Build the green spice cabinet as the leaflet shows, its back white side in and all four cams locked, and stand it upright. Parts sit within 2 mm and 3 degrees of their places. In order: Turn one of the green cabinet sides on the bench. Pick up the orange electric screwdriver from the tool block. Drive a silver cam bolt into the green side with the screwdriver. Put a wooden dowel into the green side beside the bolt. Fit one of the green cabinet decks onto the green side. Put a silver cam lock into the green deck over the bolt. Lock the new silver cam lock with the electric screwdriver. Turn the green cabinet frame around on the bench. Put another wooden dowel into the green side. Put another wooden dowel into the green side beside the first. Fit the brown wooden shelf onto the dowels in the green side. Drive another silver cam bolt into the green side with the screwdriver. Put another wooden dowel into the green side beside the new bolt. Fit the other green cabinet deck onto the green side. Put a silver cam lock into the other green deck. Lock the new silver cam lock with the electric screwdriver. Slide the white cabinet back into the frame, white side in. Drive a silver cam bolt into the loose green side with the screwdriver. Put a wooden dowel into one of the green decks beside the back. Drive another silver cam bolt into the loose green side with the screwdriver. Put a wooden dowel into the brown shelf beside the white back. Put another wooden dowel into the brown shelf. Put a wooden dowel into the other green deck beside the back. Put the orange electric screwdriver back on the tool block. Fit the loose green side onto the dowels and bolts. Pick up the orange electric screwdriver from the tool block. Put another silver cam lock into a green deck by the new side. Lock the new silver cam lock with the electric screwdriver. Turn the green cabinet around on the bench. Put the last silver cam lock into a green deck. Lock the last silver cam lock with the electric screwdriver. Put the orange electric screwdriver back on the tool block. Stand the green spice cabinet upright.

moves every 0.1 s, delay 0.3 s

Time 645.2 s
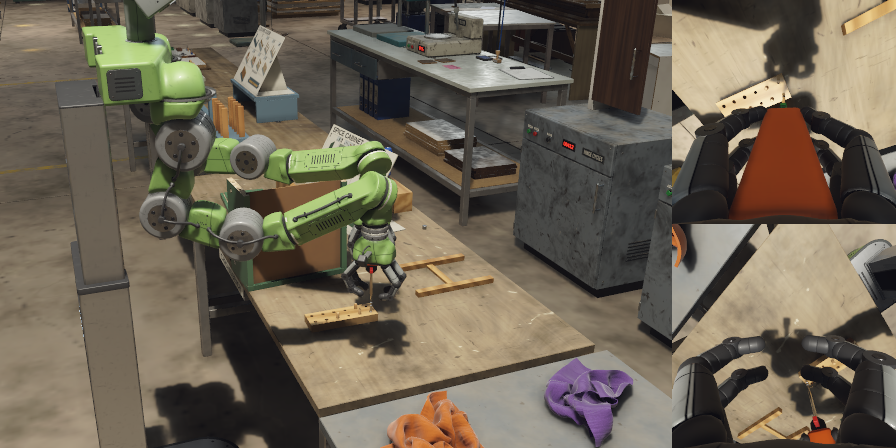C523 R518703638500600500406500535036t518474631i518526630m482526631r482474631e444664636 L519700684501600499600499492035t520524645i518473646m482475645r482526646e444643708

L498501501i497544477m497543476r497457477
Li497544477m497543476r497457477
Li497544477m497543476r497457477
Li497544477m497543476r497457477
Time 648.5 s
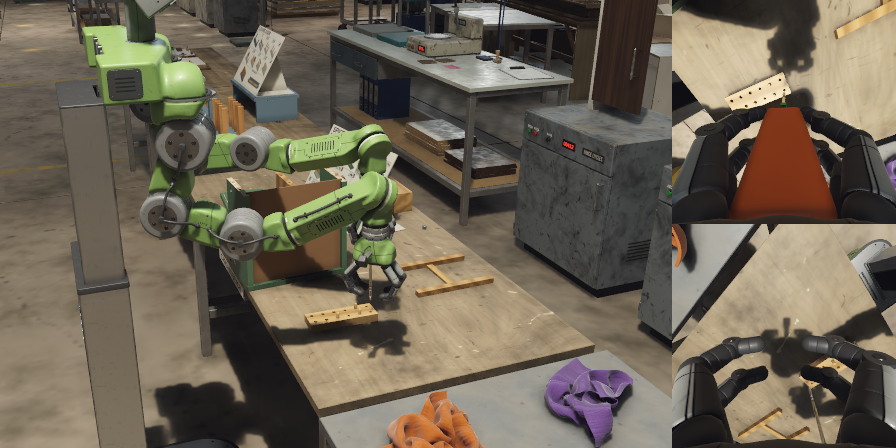C523 R518703638500600500406500535036t518474631i518526630m482526631r482474631e444664636 L518690683501600500600499492035t521524645i518473646m482476646r482526646e445637708

Li497544477m497542476r497457477
R497500502t500504500i500496500m500495500r500504500 L499497503i497544477m497543476r497457477
R495502506500498500500t500505500i500495500r500505500 L498495508500498500500i497544477m497543476r497457478
R492506513500494499500i500495500m500495500r500505500e494503503 L498492516500495500500i497544477m497543476r497457478
R488512523500490499500t500503500i500495500m500495500r500505500e489505505 L498489527500492500500i497544477m497543476r497457478
R483516531500486500500i500495500m500496500r500505500e487509506 L498485537500489500500i497544477m497542476r497457477
R480519536500484500500t500502500e485512506 L497482544500487500500i497544477m497542476r497457477
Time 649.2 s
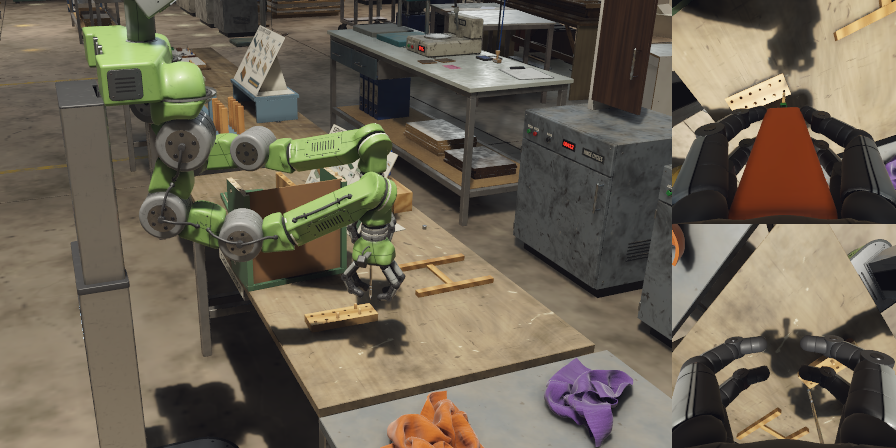C523 R517704639499600500406499534030t518477631i518523631m482523631r482477631e444665637 L518689685501600500600499493035t521524645i518473646m482476646r482526646e444637708

R479521537500483500500t500503500i500498500r500502500e485511506 L498481547500486501500t498470487i497544477m497543476r497457478
R479521538500482500500t500502499i500496498m500495498r500504498 L498480548500485501500i497544477m497543476r497457478
R480521538501483500500t500500499i500500501m500499500r500501500e493506503 L499479547501485500500i497544477m498543476r497457477e503495521
R480521537501483500500t500501500i500501500r500499500 L498480547501485501500t499470486i497544477m498543476r497457477e503494521
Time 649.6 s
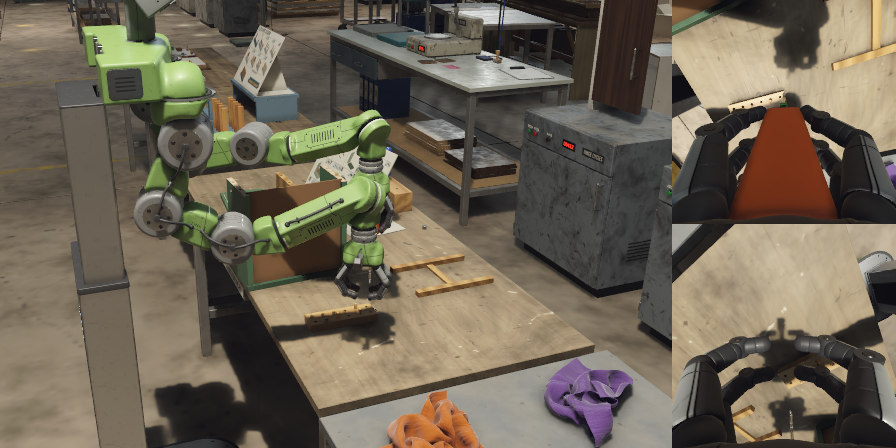C523 R511711651500600500401500515021t518480631i518517630m482518631r482482631e437668639 L518684700501600500600499508035t521524645i518473646m482476645r482525646e443636715

R479520536501483499500r500498501e494506502 L498481546500485501500i497544477m498543476r497457477e503489521
R481518534501484499500i500501500m500501500 L498483542500487500500i497544477m498543476r497457478e503488519
R483516529501487500500 L498485535501490500500i497544477m498543476r497457478
R488511519501492500500 L498489523501493500500i497544477m498543476r497457477
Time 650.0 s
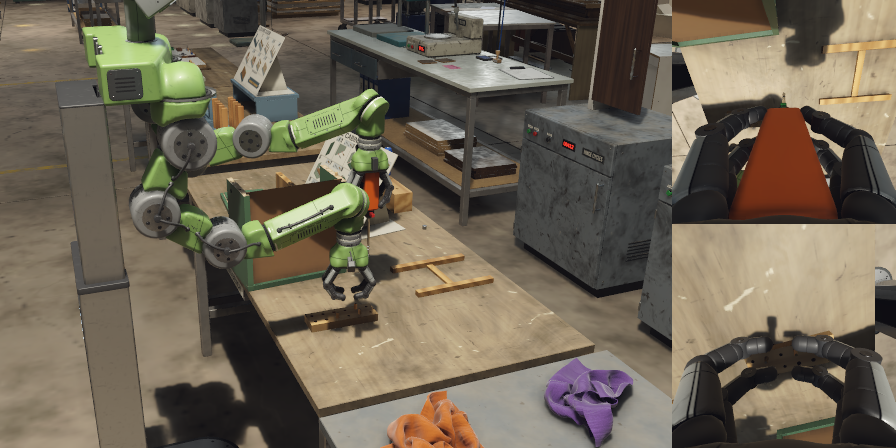C523 R503721668500600499401500488019t518482630i518516630m482516630r482484630e432672641 L518676720500600500595500531035t520524645i518473646m482476646r482526646e443633725

R494505510501495500500 L499493512500496500500i497544477m498543476r497457477
R497501504 L499497504500498500500i497544477m498543476r497457478
Li497544477m497543476r497457478
L498498499i497544477m497543476r497457478
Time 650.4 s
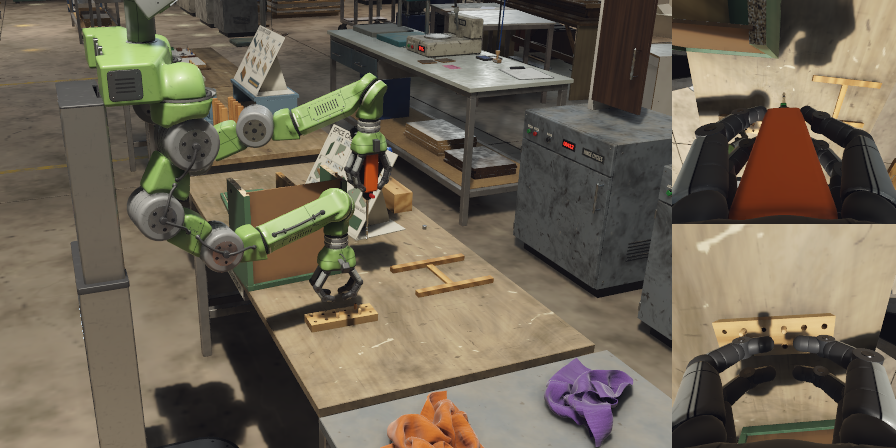C523 R496728680500600500405500469018t518483630i518517630m482517630r482483630e429674642 L518670736500600500589500546035t520524645i518473646m482476646r482526646e444629731

Li497544477m497543476r497457477
Li497544477m497543476r497457477
Li497544477m497543476r497457478
Li497544477m497543476r497457478
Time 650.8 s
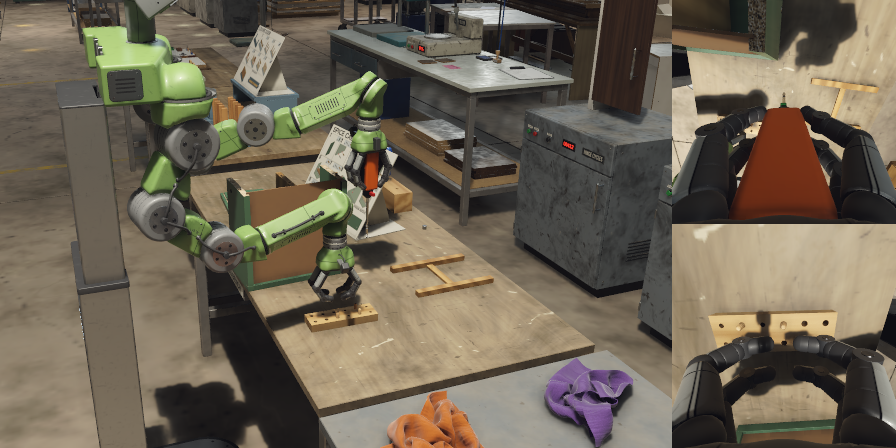C523 R496728681500600500406500467018t518483630i518517630m482517630r482483631e429675643 L518670737500600500588500547035t520524645i518473646m482476646r482526646e444628732

Li497544477m497543476r497457478
Li497544477m497543476r497457477
Li497544477m497543476r497457477
Li497544477m497543476r497457478
R499503499 Li497544477m497543476r497457478
R500512498499500499500 Li497544477m497543476r497457478
R500518498 Li497544477m497543476r497457478
R499519498 Li497544477m497543476r497457478
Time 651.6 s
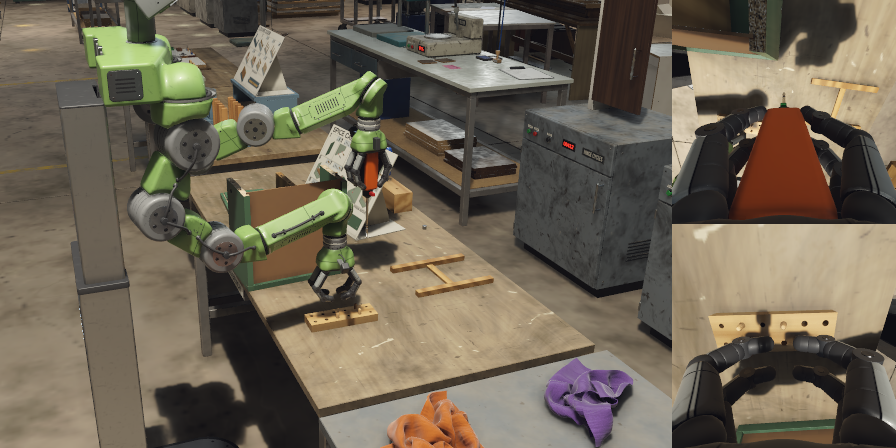C523 R496729681500600501406500467018t518483630i518517630m482517630r482483631e429675643 L518670737500600500588500547035t520524645i518473646m482476646r482526646e444628732

R499517498 Li497544477m497543476r497457478
R499513499 Li497544477m497543476r497457478
R499509500 Li497544477m497543476r497457478
R499505500 Li497544477m497543476r497457478
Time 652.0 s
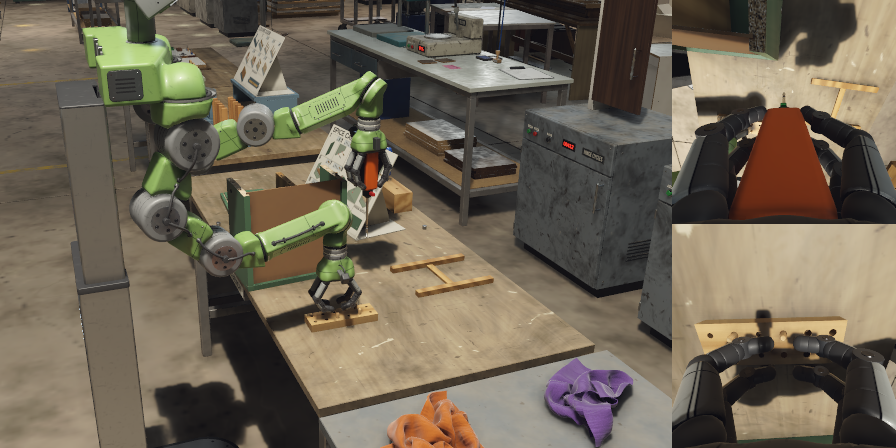C523 R496736680500600499406500467018t518483630i518517630m482517630r482483631e429677642 L518670737500600500588500547035t520524645i518473646m482476646r482526646e444628732

R499501500 Li497544477m497543476r497457478
Li497544477m497543476r497457478
Li497544477m497543476r497457478
Li497544477m497543476r497457478
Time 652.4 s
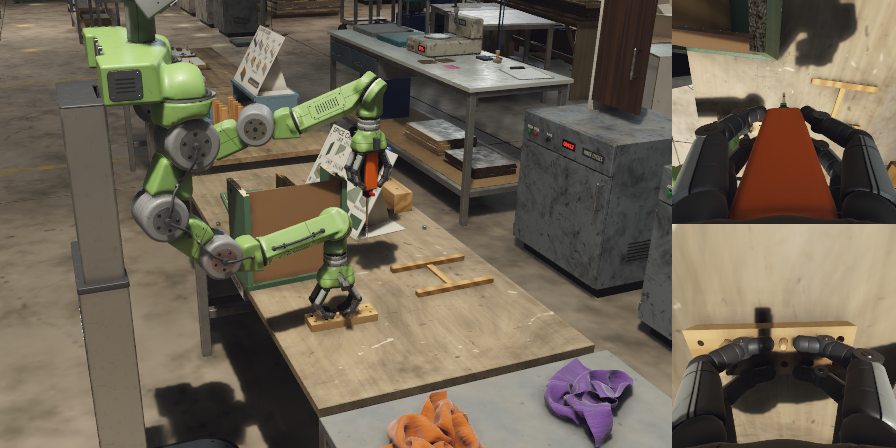C523 R496740680501600500406500467018t518483630i518517630m482517630r482483631e429679642 L518670737500600500588500547035t520524645i518473646m482476646r482526646e444628732

Li497544477m497543476r497457478
Li497544477m497543476r497457478
Li497544477m497543476r497457478
Li497544477m497543476r497457478
Li497544477m497543476r497457478
Li497544477m497543476r497457478
Li497544477m497543476r497457478
Li497544477m497543476r497457478
R498499500t500505500i500496500m500496500r500504500 Li497544477m497543476r497457478
Ri500495500m500495500r500505500 Li497544477m497543476r497457478
Rt500505500m500495500r500505500 Li497544477m497543476r497457478
R499499500t500503500i500495500m500495500r500505500 Li497544477m497543476r497457478
Rt500503500i500495500m500495500r500505500 Li497544477m497543476r497457478
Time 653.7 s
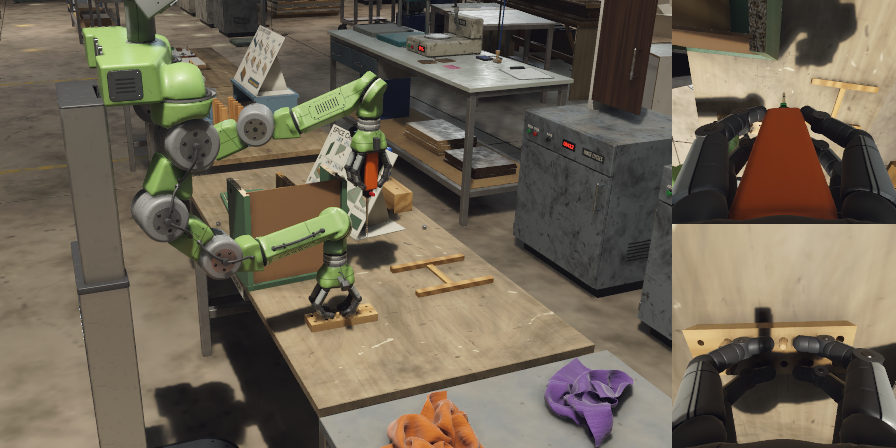C523 R496740680501600500406501467017t518484631i518517630m482516630r482483631e428679642 L518670737500600500588500547035t520524645i518473646m482476646r482526646e444628732

Rt500503500i500495500m500495500r500505500 Li497544477m497543476r497457478
Rt500498500i500501500m500495500r500505500 Li497544477m497543476r497457478
Rt500500499i500498499m500499499r500501499 Li497544477m497543476r497457478
Rt500504497i500493496m500495496r500505496 Li497544477m497543476r497457478
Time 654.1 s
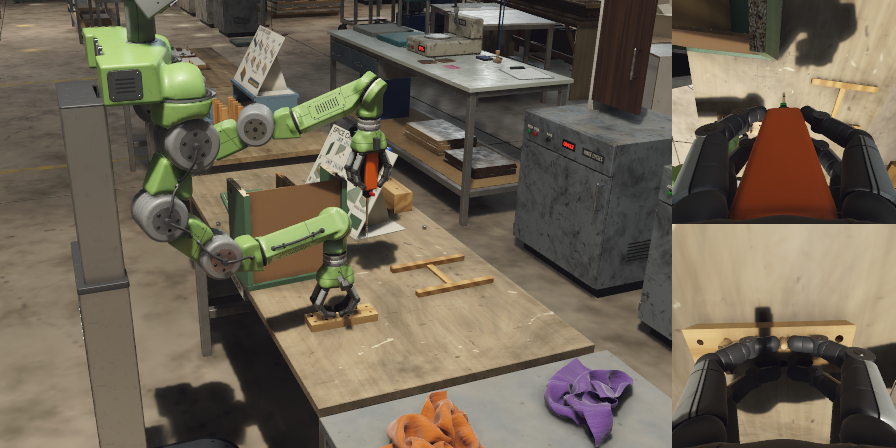C523 R496740680501600500406501467006t518489631i518511631m482510631r482490631e428679642 L518670737500600500588500547035t520524645i518473646m482476646r482526646e444628732

Rt500508495i500487493m500490493r500510493 Li497544477m497543476r497457478
Rt500510494i500486491m500488492r500512492 Li497544477m497543476r497457478
Rt500509495i500487492 Li497544477m497543476r497457478
Ri500486492m500488493r500512493 Li497544477m497543476r497457478
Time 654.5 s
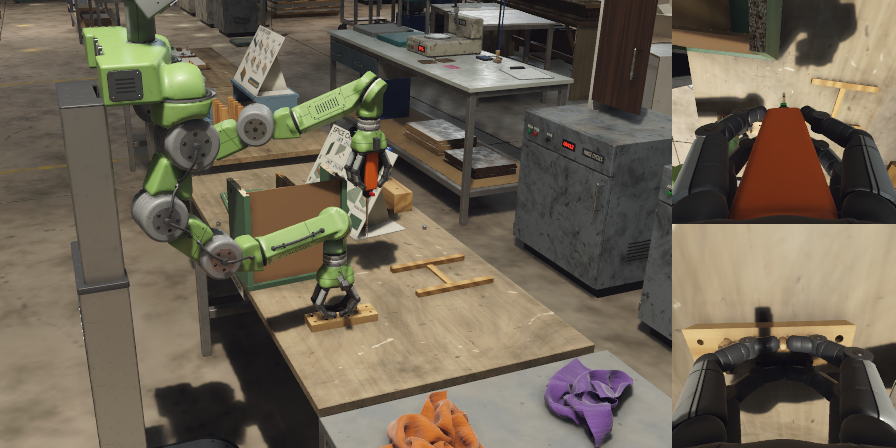C523 R496740680501600500406501467005t518489630i518510630m482507630r482493630e428679642 L518670737500600500588500547035t520524645i518473646m482476646r482526646e444628732

Rt500509495 Li497544477m497543476r497457478
Li497544477m497543476r497457478
Li497544477m497543476r497457478
Li497544477m497543476r497457478
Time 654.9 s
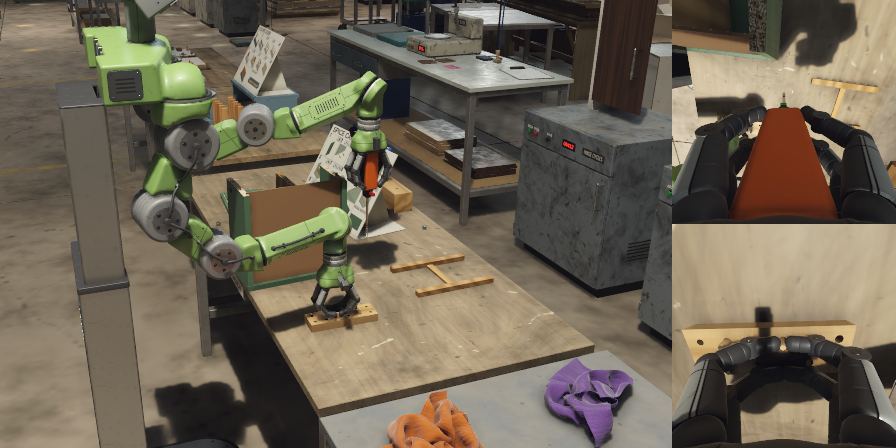C523 R496740680501600500406501467003t518490630i518509630m482506629r482494629e428679642 L518670737500600500588500547035t520524645i518473646m482476646r482526646e444628732

R499497500 Li497544477m497543476r497457478
R499493500 Li497544477m497543476r497457478
R499488500 Li497544477m497543476r497457478
R499481500 Li497544477m497543476r497457478
R499477500 Li497544477m497543476r497457478
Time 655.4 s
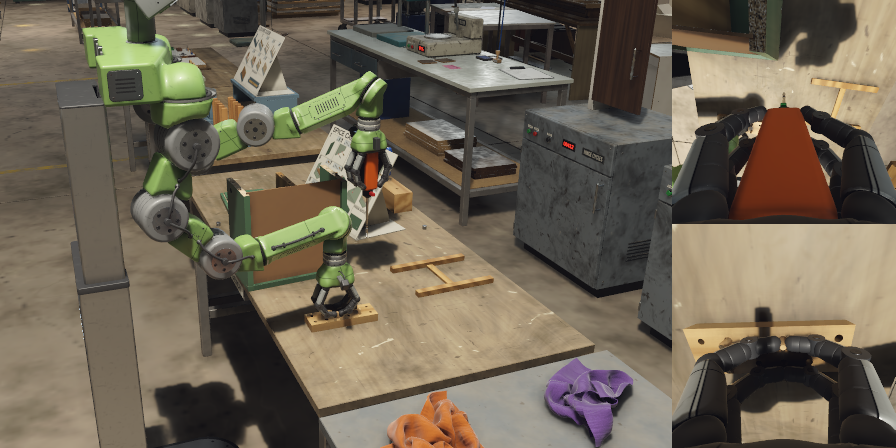C523 R496739680501600500406501467003t518490630i518509630m482506629r482494629e428678642 L518670737500600500588500547035t520524645i518473646m482476646r482526646e444628732

R499477500 Li497544477m497543476r497457478
R499481500 Li497544477m497543476r497457478
R499490500 Li497544477m497543476r497457478
Li497544477m497543476r497457478
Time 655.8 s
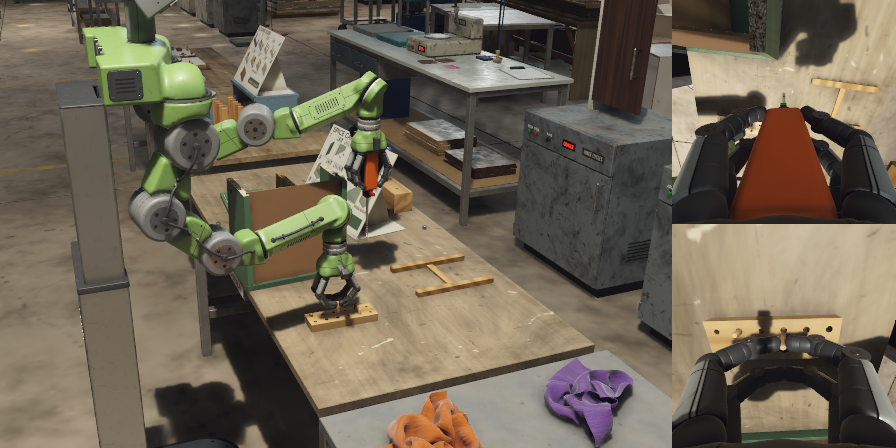C523 R496731680501600500406501467003t518490630i518509630m482506629r482494629e429676642 L518670737500600500588500547035t520524645i518473646m482476646r482526646e444628732

Li497544477m497543476r497457478
Li497544477m497543476r497457478
R500497501 L499500505i497544477m497543476r497457478
R503491504501499499500 L499504516500499500500i497544477m497543476r497457478
R508481510502498497500 L498510529500497500500i497544477m497543476r497457478
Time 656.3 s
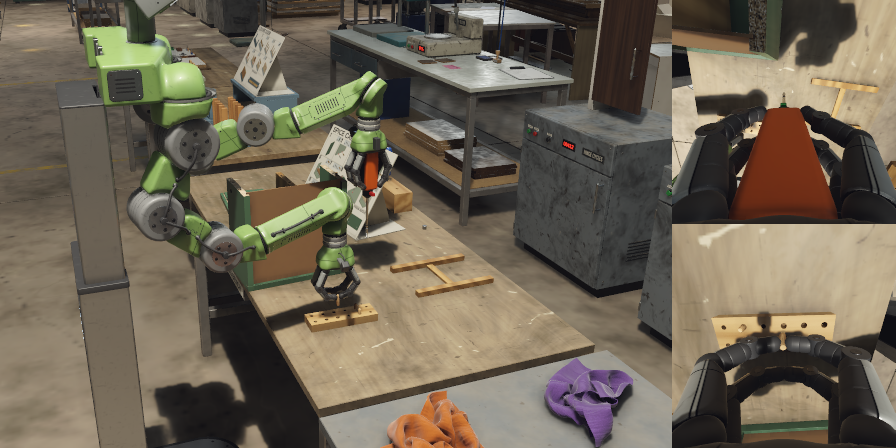C523 R496727680501600500406501467003t518490630i518509630m482506629r482494629e429675642 L518670737500600500588500547035t520524645i518473646m482476646r482526646e444628732

R514466518503497494500 L498515542500496500500i497544477m497543476r497457478
R519455524504496491500 L497518550500495500500i497544477m497543476r497457478
R522450527505496490500 L496518552500495500500i497544477m497543476r497457478
R523449527505496491500 L495518551500495500500i497544477m497543476r497457478
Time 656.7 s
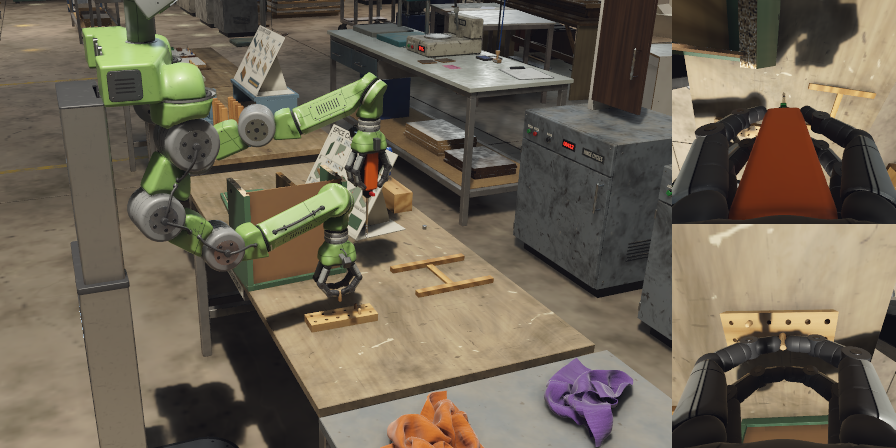C523 R498723682503600501406503466003t518490630i518509630m482506629r482494629e430673643 L518672743500600500587500549035t520524645i518473646m482476646r482526646e444630735

R523449526505495491500 L494518550500495499500i497544477m497543476r497457478
R523449526506495490500 L493518549500494499500i497544477m497543476r497457478
R523448526506495490500 L491518549500494499500i497544477m497543476r497457478
R523448526505495490500 L491516546501495498500i497544477m497543476r497457478
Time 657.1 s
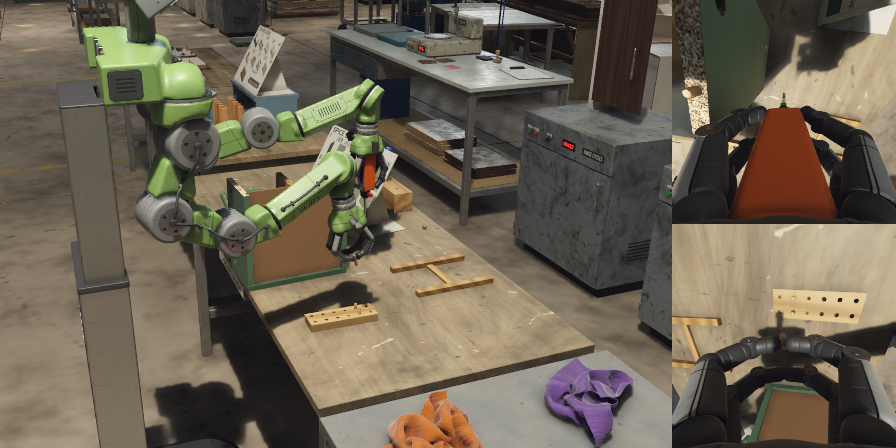C523 R508703694516598508410518461003t518490630i518509630m482506629r482494629e438667649 L517681766499600499583501555035t520524645i518473646m482476646r482526646e445634746

R523449526505496490500 L492513537501496498500i497544477m497543476r497457478
R523449526506496490500 L494508525500497499500i497544477m497543476r497457478e500499514
R523449525506495490500 L496503512i497544477m497543476r497457478e501497507
R523449525506495490500 Li497544477m497543476r497457478e501498502
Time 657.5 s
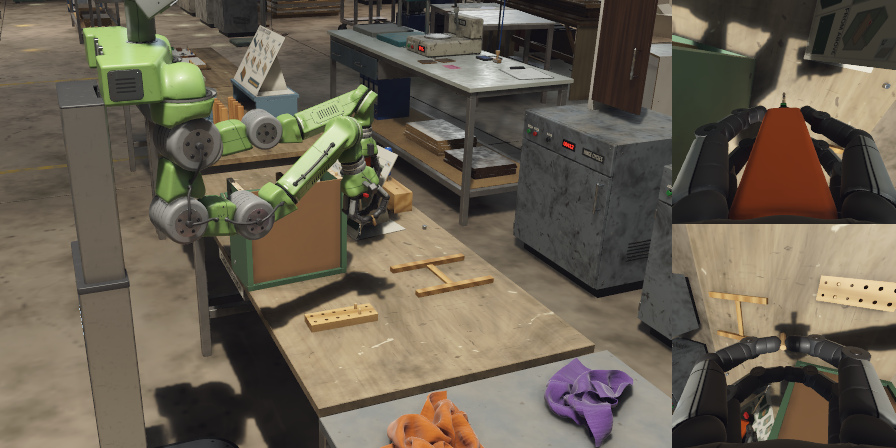C523 R520680706529594518417534456003t518490630i518509630m482506629r482494629e447659656 L515690787500600499578501562035t520524645i518473646m482476646r482526646e444638756

R523449525506495490500 Li497544477m497543476r497457478
R523449525506495489500 Li497544477m497543476r497457478
R524449525506496489500 Li497544477m497543476r497457478
R523449525506496490500 Li497544477m497543476r497457478
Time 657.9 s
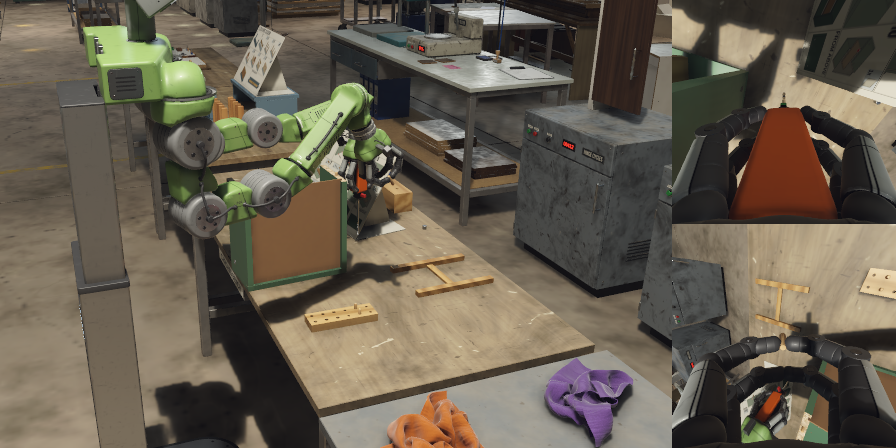C523 R531658719540587527426549454003t518490630i518509630m482506629r482494629e456649664 L513693795501600498577500564035t520524645i518473646m482476646r482526646e444638760

R523450525506495490500 Li497544477m497543476r497457478
R520456522506496491500 Li497544477m497543476r497457478
R514467515504497493500 Li497544477m497543476r497457478
R508481508503498495500 Li497544477m497543476r497457478
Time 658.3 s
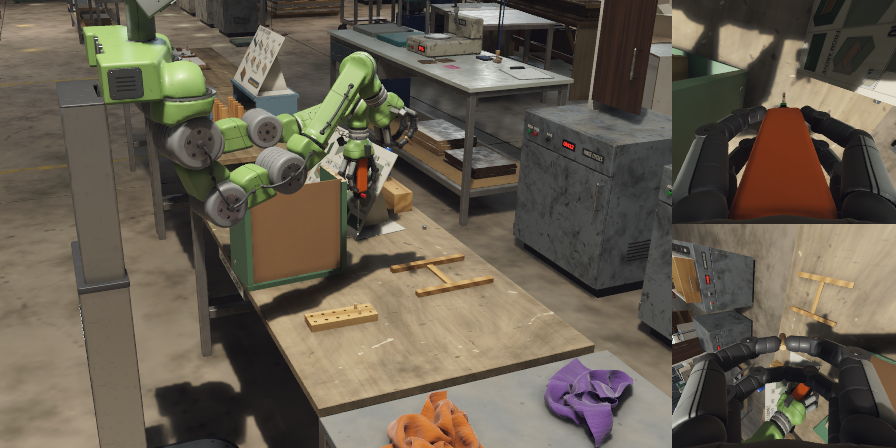C523 R542635731551578537437562453003t518490630i518509630m482506629r482494629e465637672 L513693795501600499577500564035t520524645i518473646m482476646r482526646e444638760

R503492502 Li497544477m497543476r497457478
Li497544477m497543476r497457478
Li497544477m497543476r497457478
Li497544477m497543476r497457478
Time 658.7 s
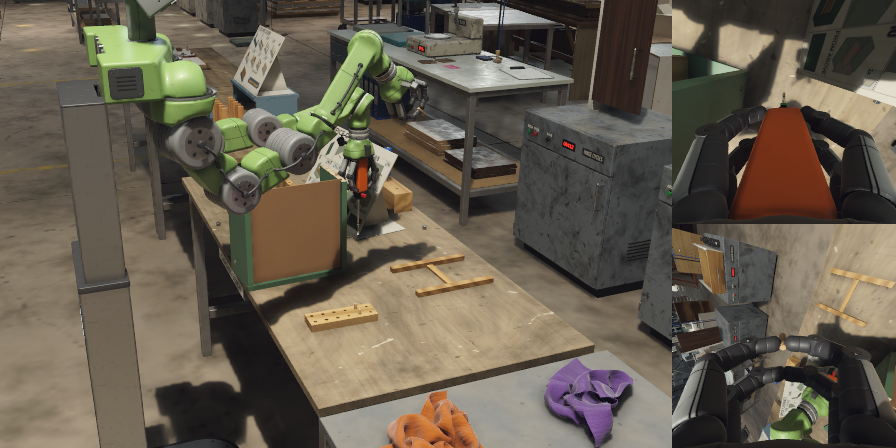C523 R549621739556571543446571454003t518490630i518509630m482506629r482494629e470629677 L514693795501600499577500564035t520524645i518473646m482476646r482526646e444638760

Li497544477m497543476r497457478
Li497544477m497543476r497457478
R499500497 L499498497i497544477m497543476r497457478
Li497544477m497543476r497457478
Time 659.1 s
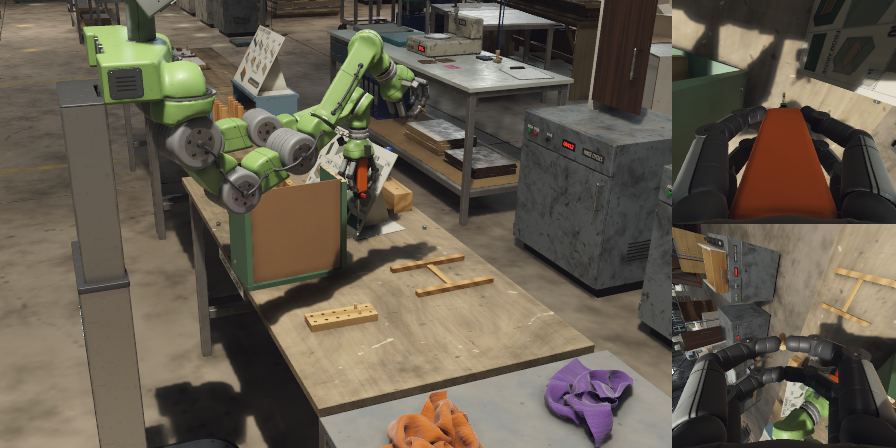C523 R550620739556570544447571455003t518490630i518509630m482506629r482494629e470629677 L513693795501600499577500564035t520524645i518473646m482476646r482526646e444638760

Li497544477m497543476r497457478
L499497498i497544477m497543476r497457478
Li497544477m497543476r497457478
Li497544477m497543476r497457478
Li497544477m497543476r497457478 B500503500
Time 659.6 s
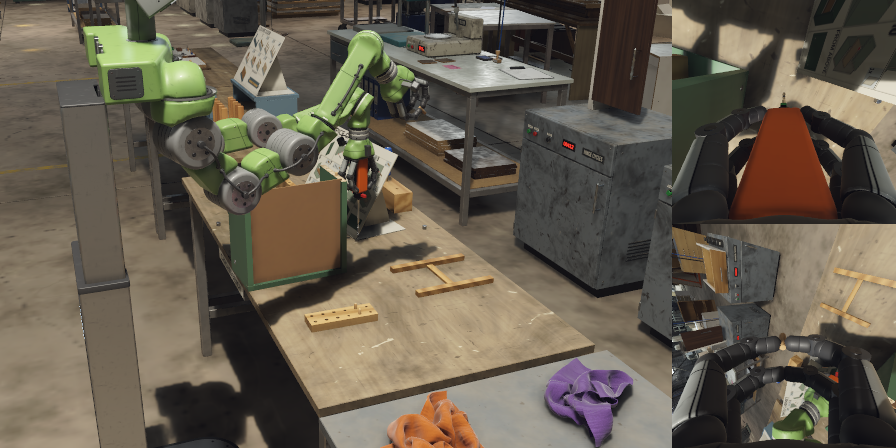C523 R550620739556570544447571455003t518490630i518509630m482506629r482494629e470630676 L514693794501600499577500564035t520524645i518473646m482476646r482526646e444638760

Li497544477m497543476r497457478 B498507500
R498499499 Li497544477m497543476r497457478 B496513500
Li497544477m497543476r497457478 B494519500
Li497544477m497543476r497457478 B492526500
Li497544477m497543476r497457478 B490531500
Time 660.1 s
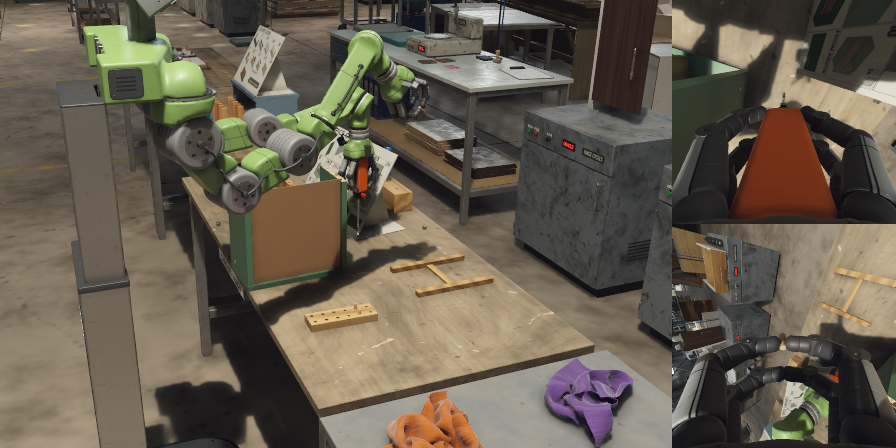C523 R550621739556570544447571455003t518490630i518509630m482506629r482494629e469629678 L513693795501600499577500564035t520524645i518473646m482476646r482526646e443638761

Li497544477m497543476r497457478 B489536499
Li497544477m497543476r497457478 B488540499
Li497544477m497543476r497457478 B486544499
Li497544477m497543476r497457478 B484548499
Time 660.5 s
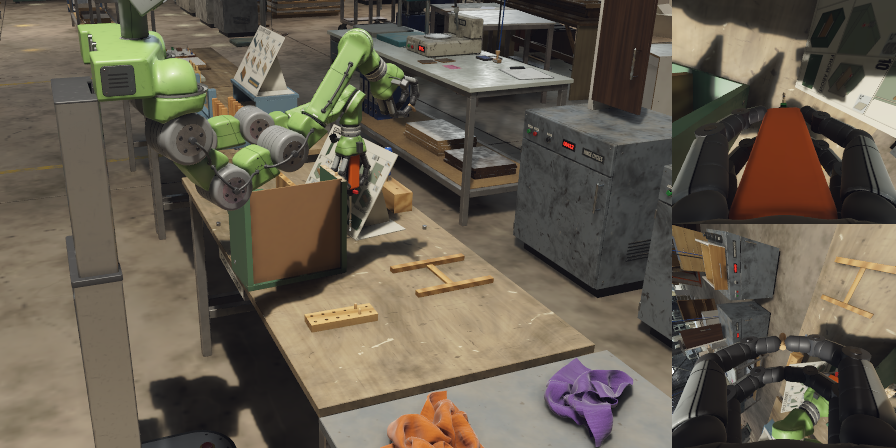C523 R542620748556570544447572455003t518490630i518509630m482506629r482494629e462630686 L506692804501600499577500564035t520524645i518473646m482476646r482526646e436638770

Li497544477m497543476r497457478 B484552499
Li497544477m497543476r497457478 B483556499
Li497544477m497543476r497457478 B482558499
Li497544477m497543476r497457478 B481560499
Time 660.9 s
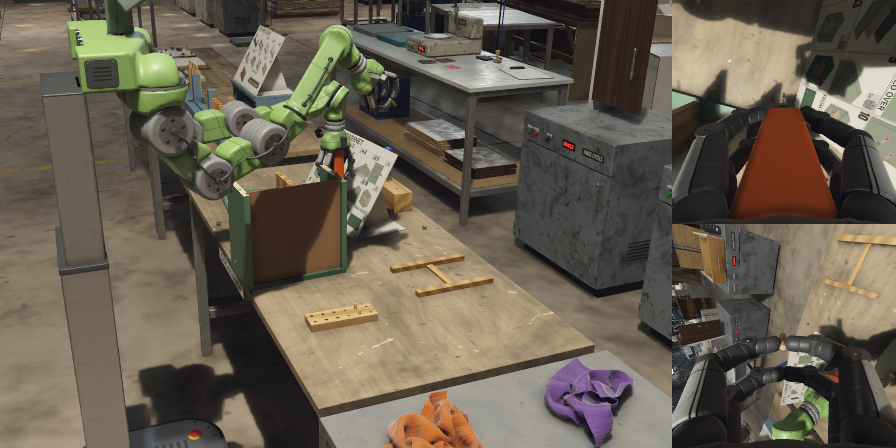C523 R530621763556570544447571455003t518490630i518509630m482506629r482494629e450630702 L494693819501600499577500564035t520524645i518473646m482476646r482526646e424638785

Li497544477m497543476r497457478 B480562499
Li497544477m497543476r497457478 B480564499
Li497544477m497543476r497457478 B480564499
Li497544477m497543476r497457478 B481563499
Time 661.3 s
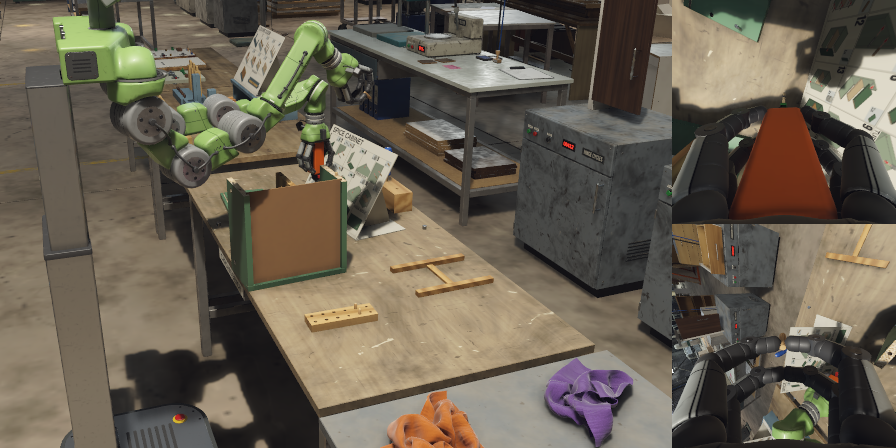C523 R514620784557570544447571455003t518490630i518509630m482506629r482494629e433630723 L478693840501600499577500564035t520524645i518473646m482476646r482526646e408638806

Li497544477m497543476r497457478 B481562499
Li497544477m497543476r497457478 B481561499
Li497544477m497543476r497457478 B481559499
Li497544477m497543476r497457478 B482557499
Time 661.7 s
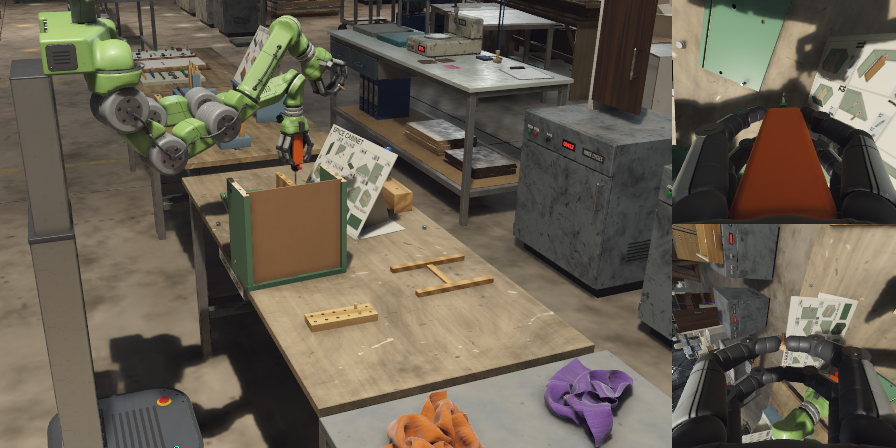C523 R496620807557570543446571455003t518490630i518509630m482506629r482494629e415630746 L460693863501600498577500563035t520524645i518473646m482476646r482526646e390638829

Li497544477m497543476r497457478 B483554499
Li497544477m497543476r497457478 B484550499
Li497544477m497543476r497457478 B485547500
Li497544477m497543476r497457478 B487543500
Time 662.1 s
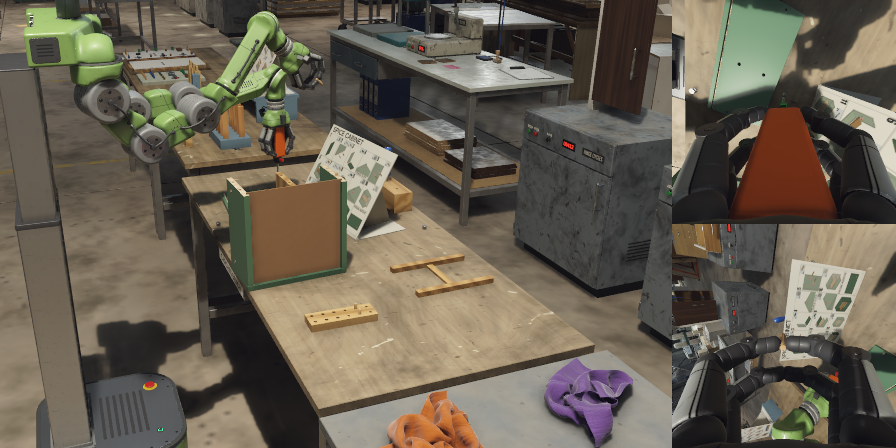C523 R479620829557570543446571455003t518490630i518509630m482506629r482494629e398630767 L444693885501600498578500563035t520524645i518473646m482476646r482526646e374638851

Li497544477m497543476r497457478 B488538499
Li497544477m497543476r497457478 B490533499
Li497544477m497543476r497457478 B491528500
Li497544477m497543476r497457478 B493522500
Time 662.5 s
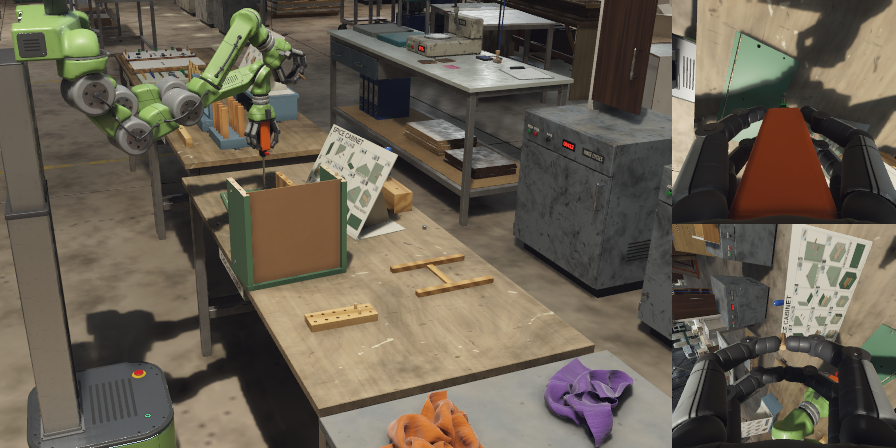C523 R466620846557570543446571455003t518490630i518509630m482506629r482494629e385630785 L430693902501600498578500563035t520524645i518473646m482476646r482526646e361638868

Li497544477m497543476r497457478 B495517499
Li497544477m497543476r497457478 B497511499
Li497544477m497543476r497457478
Li497544477m497543476r497457478
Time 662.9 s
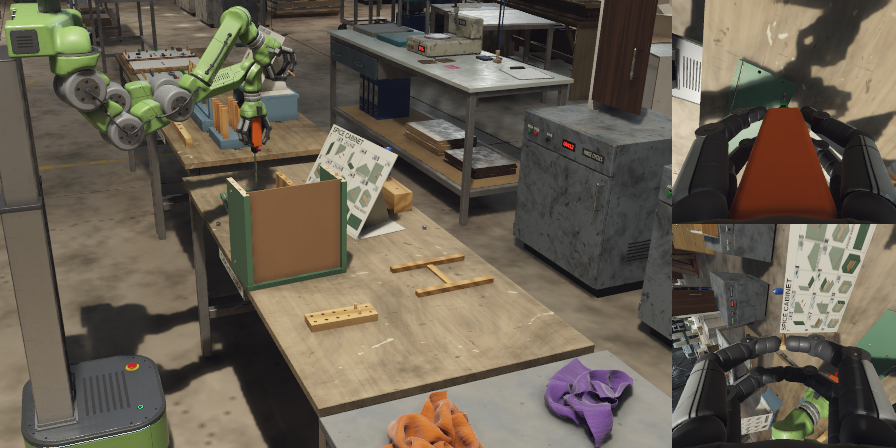C523 R458620856557570543446571455003t518490630i518509630m482506629r482494629e377630795 L422693912501600498578500563035t520524645i518473646m482476646r482526646e353638879

Li497544477m497543476r497457478
Li497544477m497543476r497457478
Li497544477m497543476r497457478
Li497544477m497543476r497457478
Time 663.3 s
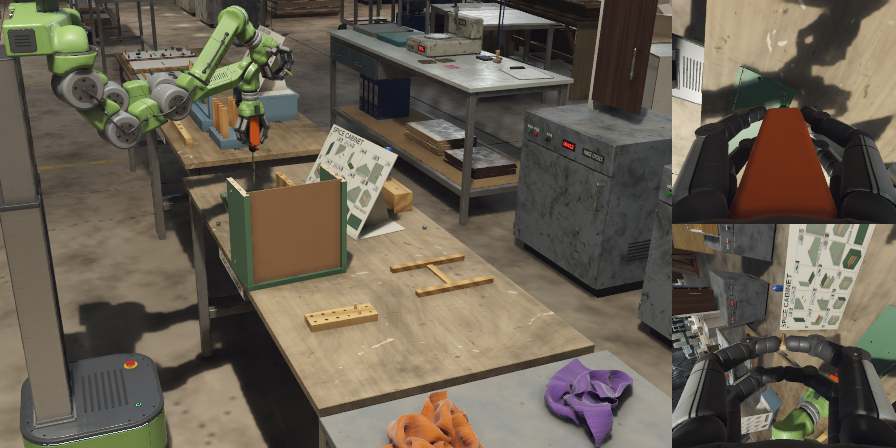C523 R456620858557570543446571455003t518490630i518509630m482506629r482494629e375630797 L421693915501600498578500563035t520524645i518473646m482476646r482526646e351638881

Li497544477m497543476r497457478
Li497544477m497543476r497457478
Li497544477m497543476r497457478
Li497544477m497543476r497457478
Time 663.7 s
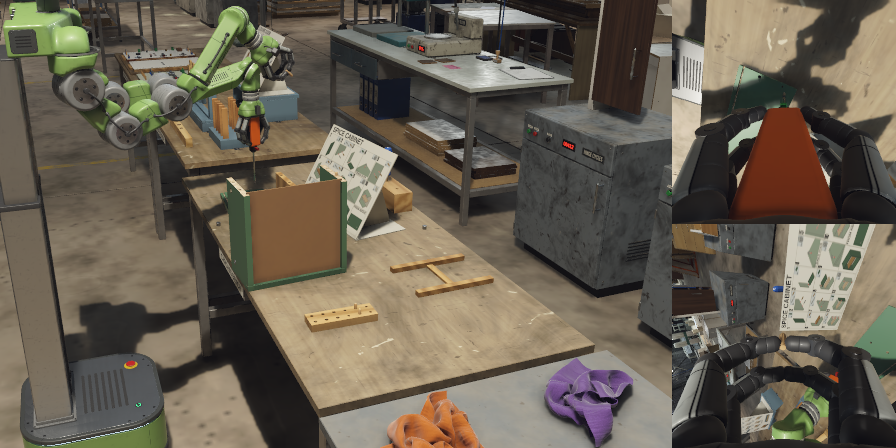C523 R456620858557570543446571456003t518490630i518509630m482506629r482494629e375630797 L421693914501600499578500563035t520524645i518473646m482476646r482526646e351638881

Li497544477m497543476r497457478
Li497544477m497543476r497457478
Li497544477m497543476r497457478
Li497544477m497543476r497457478
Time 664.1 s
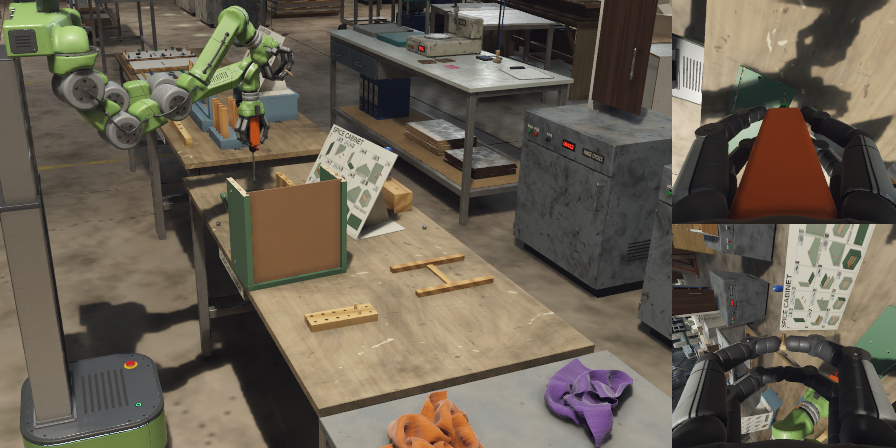C523 R456620858557570543446571455003t518490630i518509630m482506629r482494629e375630797 L421693914501600498578500563035t520524645i518473646m482476646r482526646e351638881

Li497544477m497543476r497457478
Li497544477m497543476r497457478
Li497544477m497543476r497457478
Li497544477m497543476r497457478
Li497544477m497543476r497457478
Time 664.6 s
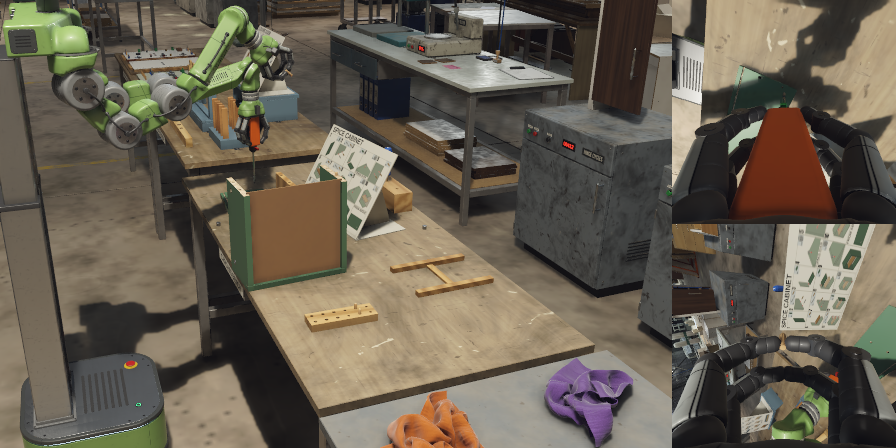C523 R456620858557570543446571455003t518490630i518509630m482506629r482494629e375630797 L421693914501600499578500563035t520524645i518473646m482476646r482526646e351638881

Li497544477m497543476r497457478
R498498498 Li497544477m497543476r497457478
Li497544477m497543476r497457478
Li497544477m497543476r497457478
Li497544477m497543476r497457478
Li497544477m497543476r497457478
L497498499i497544477m497543476r497457478
L492498499500498500500i497544477m497543476r497457478
L490498499i497544477m497543476r497457478
L493498499500499499500i497544477m497543476r497457478
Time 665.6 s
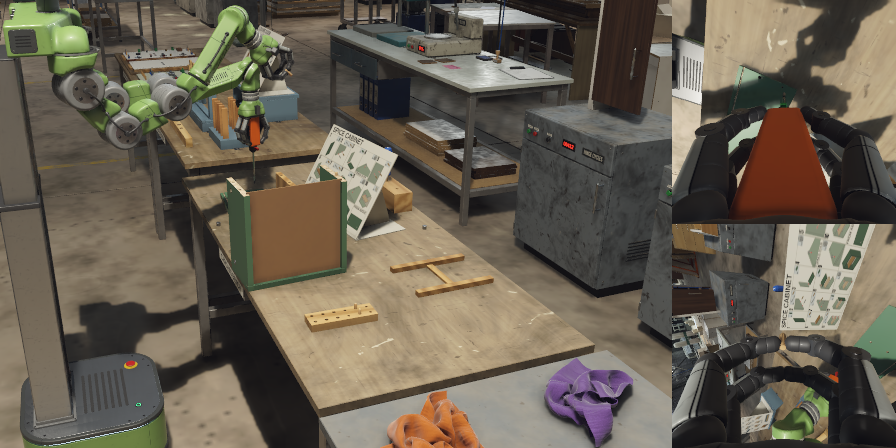C523 R456620858557570543446571455003t518490630i518509630m482506629r482494629e375629797 L421693914501600499578500563035t520524645i518473646m482476646r482526646e351638881

Li497544477m497543476r497457478
Li497544477m497543476r497457478
Li497544477m497543476r497457478
L499498498i497544477m497543476r497457478
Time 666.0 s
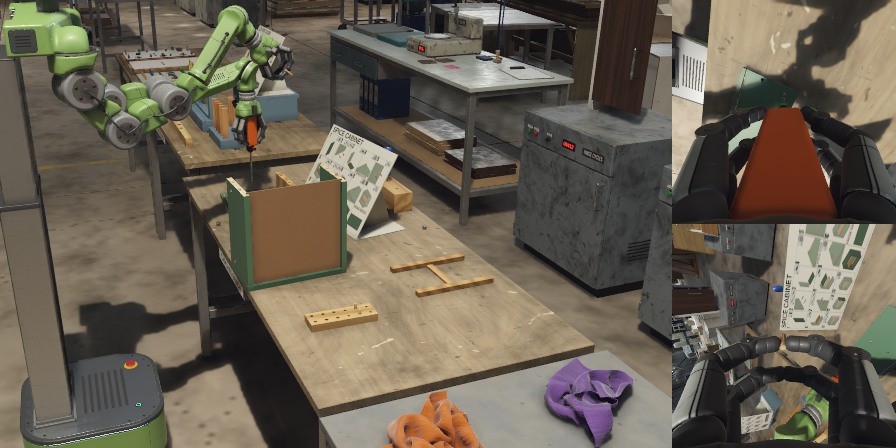C523 R456620858557570543446571455003t518490630i518509630m482506629r482494629e375629797 L419693914502600498576499564035t520524645i518473646m482476646r482526646e349640881

Li497544477m497543476r497457478
L498497497i497544477m497543476r497457478
Li497544477m497543476r497457478
Li497544477m497543476r497457478
Li497544477m497543476r497457478
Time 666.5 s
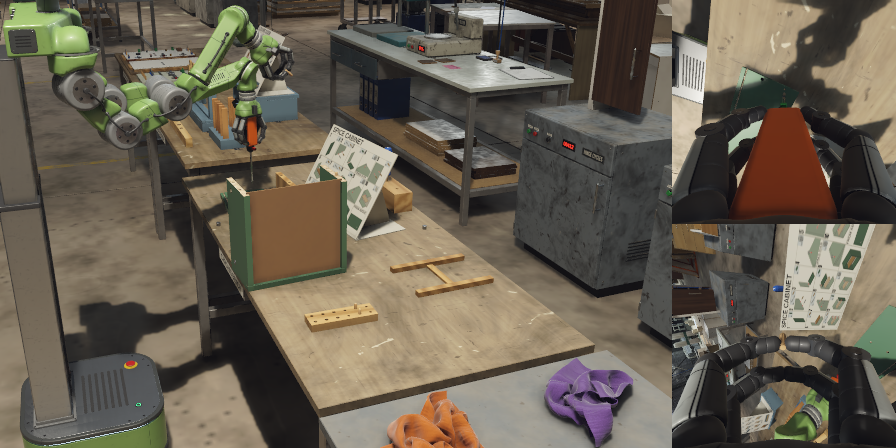C523 R456620858557570543446571455003t518490630i518509630m482506629r482494629e375629797 L419693914502600498576500564035t520524645i518473646m482476646r482526646e348640881

Li497544477m497543476r497457478
Li497544477m497543476r497457478
Li497544477m497543476r497457478
Li497544477m497543476r497457478
Li497544477m497543476r497457478
Li497544478m497543476r497457478
Li497544477m497543476r497457478
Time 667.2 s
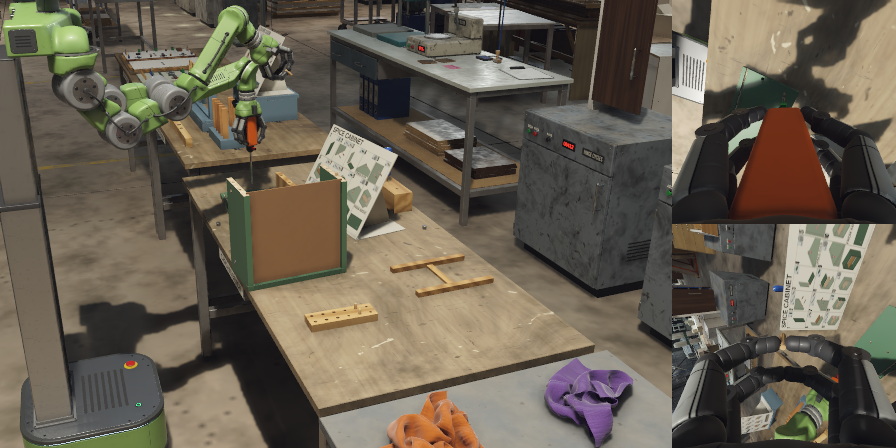C523 R456620858557570543446571455003t518490630i518509630m482506629r482494629e375629797 L419693914502600498576500564035t520524645i518473646m482476646r482526646e348640880

Li497544477m497543476r497457478
Li497544477m497543476r497457478
L499501499i497544477m497543476r497457478
L499504500i497544477m497543476r497457478
L499508500i497544477m497543476r497457478
L499510501501500500500i497544477m497543476r497457478
L498510501i497544477m497543476r497457478
L499506500i497544477m497543476r497457478
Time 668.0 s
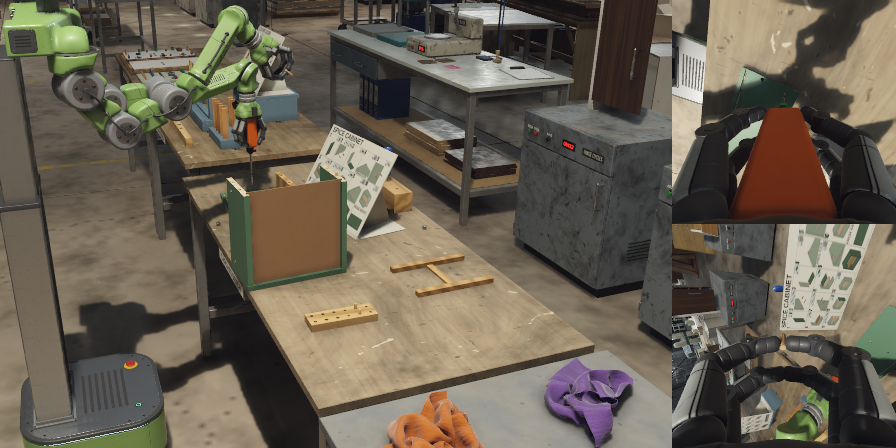C523 R456620858557570543446571456003t518490630i518509630m482506629r482494629e375629797 L419694914502600498576500564035t520524645i518473646m482476646r482526646e348641880

L499503499i497544477m497543476r497457478
Li497544477m497543476r497457478
Li497544477m497543476r497457478
L498497499i497544477m497543476r497457478
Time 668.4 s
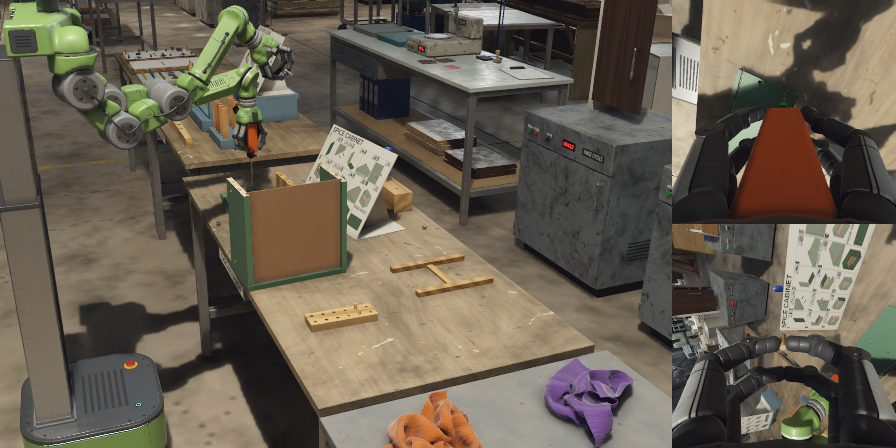C523 R456620858557570543446571455003t518490630i518509630m482506629r482494629e375629797 L419699915502600499576500564035t520524645i518473646m482476646r482526646e349643881

Li497544477m497543476r497457478
Li497544477m497543476r497457478
Li497544477m497543476r497457478
Li497544477m497543476r497457478
Li497544477m497543476r497457478
Li497544477m497543476r497457478
Li497544477m497543476r497457478
Li497544477m497543476r497457478
Li497544477m497543476r497457478
L499498498i497544477m497543476r497457478
L499499498i497544477m497543476r497457478
L499500498i497544477m497543476r497457478
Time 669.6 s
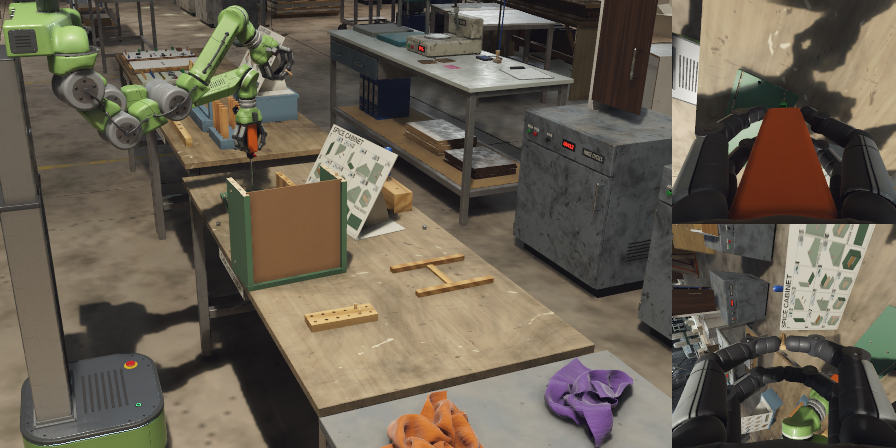C523 R456620858557570543446571455003t518490630i518509630m482506629r482494629e375629797 L419699915502600499576499564035t520524645i518473646m482476646r482526646e348643881

L498500498i497544477m497543476r497457478
L498500499i497544477m497543476r497457478
Li497544477m497543476r497457478
Li497544477m497543476r497457478
Li497544477m497543476r497457478
